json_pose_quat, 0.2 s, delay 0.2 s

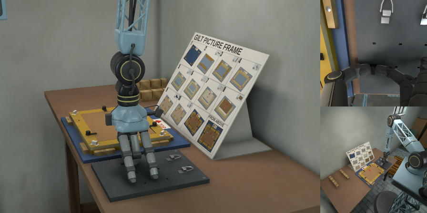R 446 -273 5, 0 0 -100, -10 -99 0, 10, tips 0 -19 158, 30 123 158, 0 14 160, -30 124 157. Base. Camera 26 -1308 538, 42 85 -31, 90 -45 0
{"arm": {"position": [0.446, -0.273, 0.005], "rotation": [0.000, 0.999, -0.052, 0.002], "gripper": 0.010, "thumb": [0.000, -0.019, 0.158], "index": [0.030, 0.123, 0.158], "middle": [0.000, 0.014, 0.160], "ring": [-0.030, 0.124, 0.157]}, "base": [0.000, 0.000, 0.000]}

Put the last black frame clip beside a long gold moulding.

{"arm": {"position": [0.445, -0.272, 0.023], "rotation": [0.000, 0.999, -0.048, 0.002], "gripper": 0.000, "thumb": [0.000, -0.012, 0.153], "index": [0.030, 0.111, 0.168], "middle": [0.000, 0.001, 0.153], "ring": [-0.030, 0.111, 0.168]}}
